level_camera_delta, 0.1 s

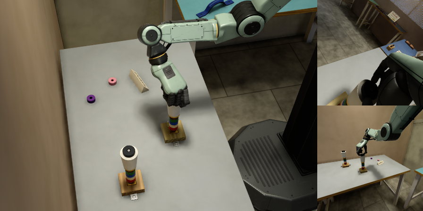R 64 1223 1044, 0 100 -1, 59 0 -81, 23, tips 22 26 129, 22 85 131, 8 53 89, -14 48 80. Camera 2228, 1 77 64, 100 -1 0

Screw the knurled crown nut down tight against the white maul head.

R500499500501496499498t500501500i500499500m500500500r500500500
